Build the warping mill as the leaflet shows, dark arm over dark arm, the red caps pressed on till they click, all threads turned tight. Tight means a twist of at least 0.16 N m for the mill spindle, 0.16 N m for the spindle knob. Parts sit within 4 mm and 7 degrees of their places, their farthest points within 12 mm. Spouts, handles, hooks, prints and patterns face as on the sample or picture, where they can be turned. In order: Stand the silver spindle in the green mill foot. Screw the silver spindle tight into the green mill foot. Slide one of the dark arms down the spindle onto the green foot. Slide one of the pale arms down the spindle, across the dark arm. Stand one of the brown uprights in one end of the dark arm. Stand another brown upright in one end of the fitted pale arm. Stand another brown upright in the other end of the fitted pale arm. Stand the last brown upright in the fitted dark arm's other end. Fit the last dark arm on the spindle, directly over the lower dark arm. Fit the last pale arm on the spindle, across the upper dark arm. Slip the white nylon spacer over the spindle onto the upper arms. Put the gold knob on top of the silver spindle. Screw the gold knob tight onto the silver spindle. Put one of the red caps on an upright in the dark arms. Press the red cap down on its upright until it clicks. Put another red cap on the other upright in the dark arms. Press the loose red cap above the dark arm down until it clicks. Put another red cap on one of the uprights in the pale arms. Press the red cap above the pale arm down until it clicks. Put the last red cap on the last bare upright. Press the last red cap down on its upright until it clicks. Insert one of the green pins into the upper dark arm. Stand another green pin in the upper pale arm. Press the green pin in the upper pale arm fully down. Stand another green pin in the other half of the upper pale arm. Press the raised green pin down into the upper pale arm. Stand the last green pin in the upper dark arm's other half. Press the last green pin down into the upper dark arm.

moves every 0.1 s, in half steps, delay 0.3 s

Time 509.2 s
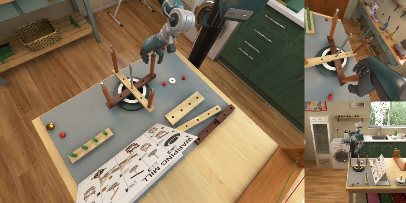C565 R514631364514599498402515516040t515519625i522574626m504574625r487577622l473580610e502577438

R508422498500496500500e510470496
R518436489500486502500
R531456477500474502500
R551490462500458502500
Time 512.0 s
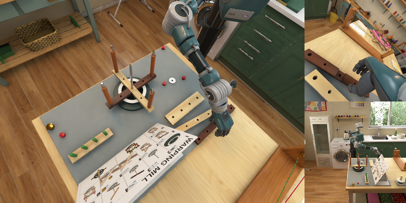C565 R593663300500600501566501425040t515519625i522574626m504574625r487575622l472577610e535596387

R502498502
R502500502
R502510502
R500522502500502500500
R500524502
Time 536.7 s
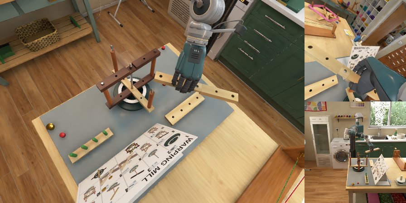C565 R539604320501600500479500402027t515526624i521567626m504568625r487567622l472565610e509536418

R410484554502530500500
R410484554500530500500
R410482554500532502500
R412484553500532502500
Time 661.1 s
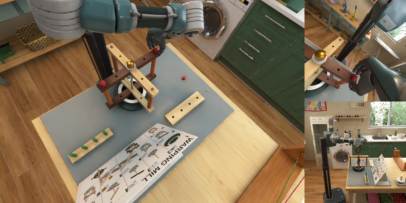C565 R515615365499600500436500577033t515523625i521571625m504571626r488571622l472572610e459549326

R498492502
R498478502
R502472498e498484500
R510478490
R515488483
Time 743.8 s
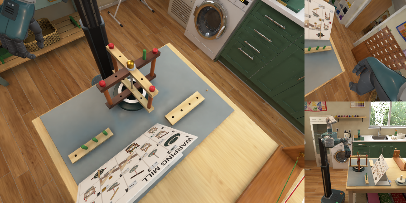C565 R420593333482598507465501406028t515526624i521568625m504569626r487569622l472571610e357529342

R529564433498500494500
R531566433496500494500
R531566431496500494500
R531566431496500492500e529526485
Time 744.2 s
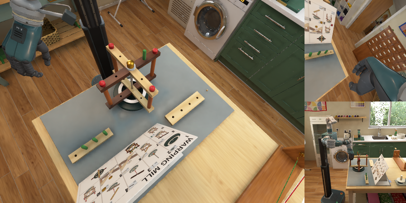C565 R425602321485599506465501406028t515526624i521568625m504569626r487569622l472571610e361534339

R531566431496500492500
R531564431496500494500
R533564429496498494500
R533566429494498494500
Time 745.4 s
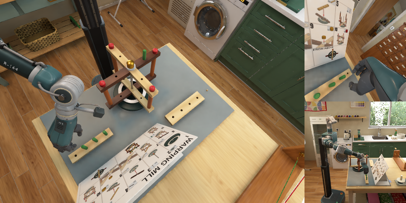C565 R445646275498600500466499406028t515526624i521568625m504569626r487569622l472571610e388557330

hold
R502500504
hold
R502500504
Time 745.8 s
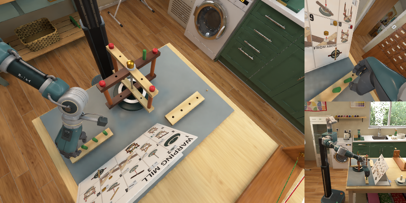C565 R446655272500600499466499406028t515526624i521568625m504569626r487569622l472571610e391564331

R502512504
R502524504
R502528504
R500526502e512514504
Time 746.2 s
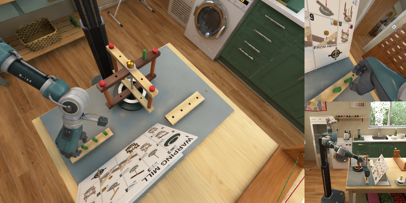C565 R446655272500600499466499406028t515526624i521568625m504569626r487569622l472571610e392564331

R500520502e514510501
R502514502
R502508504
hold
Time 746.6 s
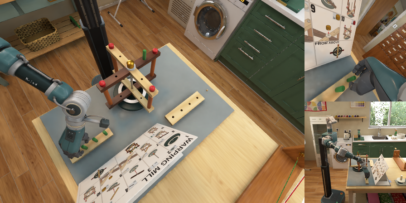C565 R447661272500600499466499406028t515526624i521568625m504569626r487569622l472571610e394567332

hold
hold
hold
hold
R498496502
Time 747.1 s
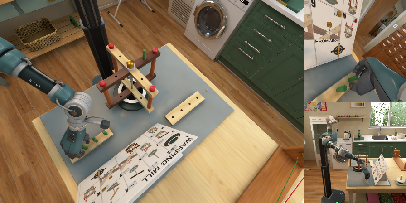C565 R447663272500600499466499406028t515526624i521568625m504569626r487569622l472571610e395568332

hold
R500498504
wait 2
Rt501512500i501495500m500494501
hold
Ri501495500m500494501
Ri500495500m500493499
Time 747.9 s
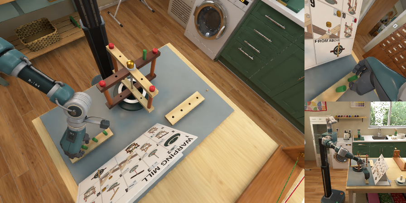C565 R446663272500600499466499406028t515526624i521568625m504569626r487569622l472571610e395568332

Ri499495500m500492499
Ri499495500
Rt499502500i500495500m500491498
Rt499505499m501491496
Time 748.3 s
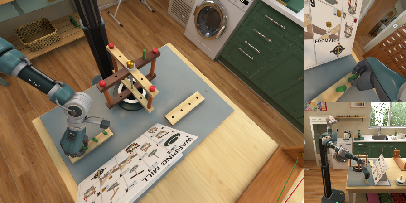C565 R446663272500600499466499406010t516537625i522562625m504562627r487569622l472571610e395568332

Rt499508497i500498500
Rt498510497
Rt497511496
Rt497513496i499498500
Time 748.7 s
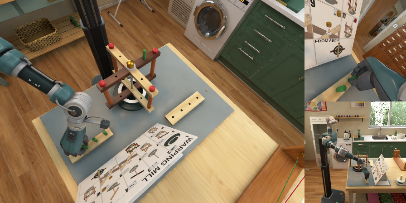C565 R447663272500600499466499406006t516535625i521556625m504556626r487569622l472571610e395568332

R500496502
R500482502
R502464504
R502448504t496502499i501499499
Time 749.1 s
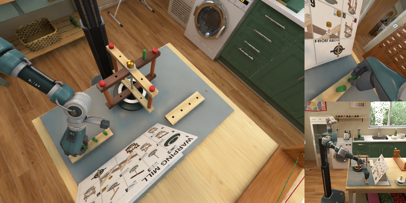C565 R447663272500600499466499406005t516536625i521557626m504557626r487569622l472571610e395568332

R502436504t495503499i501500499
R502418504i502501499e480452495
R502400508t496508497i501500499e478442495
R505392516t498512496i500499500e472440499
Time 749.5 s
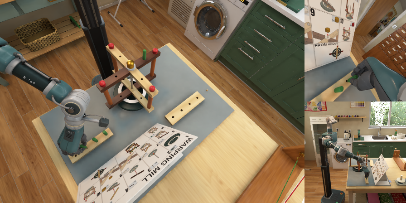C565 R447657272500600499466499406006t516536625i521557626m504557626r487569622l472571610e392565331

R509392526498500500500t498514496e476446499
R513396536498500502500e482448503
R518400547e490452502
R524410561500500502500e494454504
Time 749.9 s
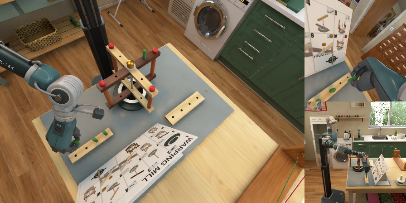C565 R447636273500600498466498406007t512535625i522556625m504557626r487569622l472571610e386553330

R529420571e502458504
R533434583498500502500e508464504
R538444591
R540458599500500502500
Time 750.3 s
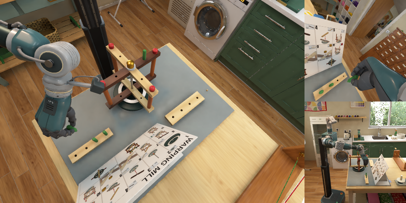C565 R450615283499600497466497406005t512537625i522556625m504559627r487569622l472571610e383542331

R542470602500500502500
R542482604500500502500e546486498
R542486604500500502500e556486500
R544490606500500502500e568474505
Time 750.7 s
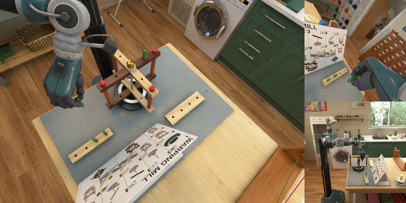C565 R458602301498600496466495406005t512537625i522556625m504559627r487569622l472571610e387535332

R544492608e581450517
R542490606500500502500e585430529
R540490605e587440535
R540492603500500502500e583468531
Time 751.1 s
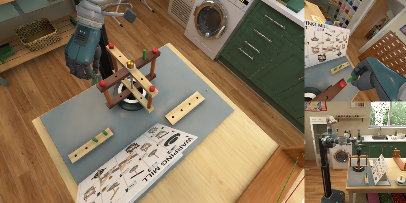C565 R466599323497600495466494406005t512537625i522556625m504559627r487569622l472571610e399530332

R536494595
R529506573500500500500
R520520549
R511532528500500502500
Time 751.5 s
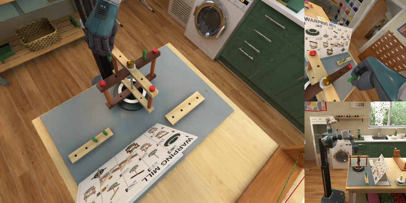C565 R475597346495600494466493406005t512537625i522556625m504559627r487569622l472571610e418519338

R504536512
R500522504
hold
hold
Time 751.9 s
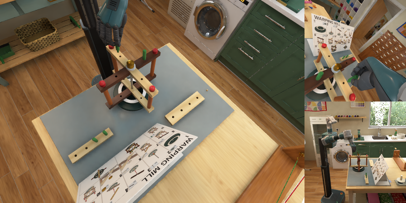C565 R479601357495600494466492406005t512537625i522556625m504559627r487569622l472571610e429521341

R500500504
hold
hold
R502500502
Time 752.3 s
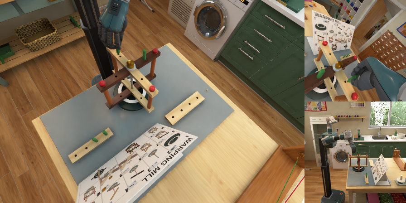C565 R479604357494600494466492406005t512537625i522556625m504559627r487569622l472571610e430523341

hold
hold
hold
R502502504500500496500
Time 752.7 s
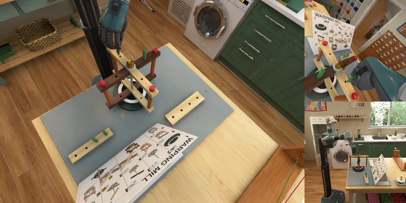C565 R480604357495600494466492406005t512537625i522556625m504559627r487569622l472571610e430523341

R502502504498500492500
R500504504498500490500
R500506502500500492500
R500506502500500494500
hold
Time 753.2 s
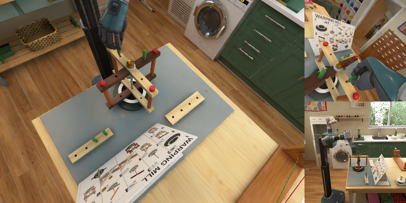C565 R480604357498600493465493406005t512537625i522556625m504559627r487569622l472571610e430524341

R502500504
hold
hold
R502500504500498502500
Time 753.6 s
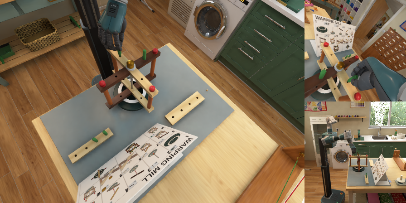C565 R480605357502600493465494406005t512537625i522556625m504559627r487569622l472571610e429524340

hold
R500502504498500502500
R500504504
R502506504
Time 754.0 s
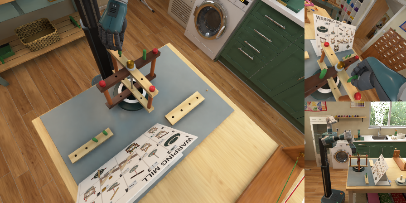C565 R480605357501600493466494406005t512537625i522556625m504559627r487569622l472571610e429524340

R502506502
R500506502
R500508504
R500510504
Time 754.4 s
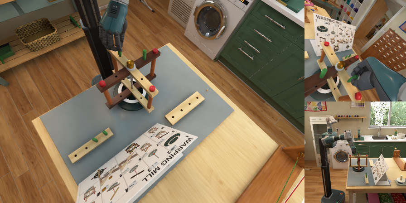C565 R480606357501600492466493406005t512537625i522556625m504559627r487569622l472571610e430525341

R500510504
R500512502
R502512502
hold
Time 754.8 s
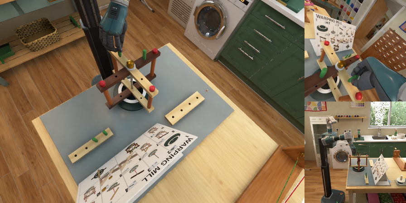C565 R480608357501600492466493406005t512537625i522556625m504559627r487569622l472571610e430526340

hold
hold
Rt499501499m500495498
R500502504t500499500m500499500
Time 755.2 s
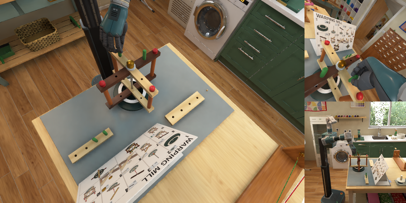C565 R480608357501600492466493406005t512537625i522556625m504559627r487569622l472571610e430527340

R500490504i500501500m500501500r500501500l500501500
R500472504t500499500i500502500m500502500r500502500l500502500e490478502
R500460504502500502500t500499500i500503500m500503500r500503500l500503500e488472504
R500460508504500504500t500498500i500504500m500503500r500504500l500504500
R502474510506500510500t501493500i500508500m500507499r500508500l500508500
R503492514509502514500t502491500i500509500m500507499r500508500l500509500
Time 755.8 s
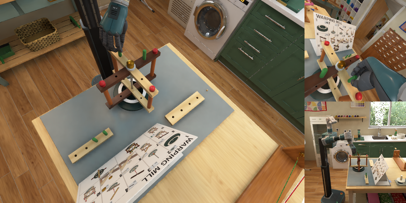C565 R480606357501600493466493406009t512535625i522557625m504560627r487570622l472572610e430525341

R505500516511502516500m500505499r500505500l500505500
R505500516513500518500t502496499i499504500r500500499l500500499e516490511
R505500516513500516500r500497500l500496500e519476519
R503502516511500514500t501500500r500496500l500496500
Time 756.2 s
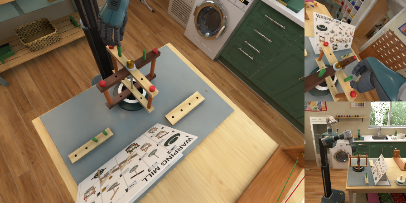C565 R480600359494600497466496406022t513529625i522565625m504567626r487578622l472580610e430522342

R500510512506500510500r500495500l500496500
R500520506502500506500r500495500l500496500
R500526502r500495500l500496500
R500526502r500496500l500495500
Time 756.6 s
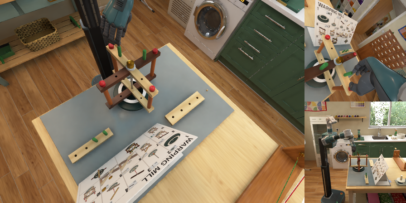C565 R480601362483598506466500406028t515525624i521568625m504569626r487576622l472578609e433519344

R498520502r500497500
Ri501504502
Ri501506503
hold
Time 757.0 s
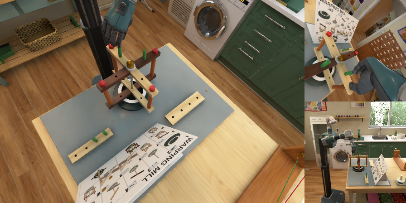C565 R481604362480598506466499406026t515526625i520565624m504569626r487570622l472573609e435522345

R500518504i502508503
R498522504i502509503
R498526506i502510503
R498528506i502511503
Ri502512503
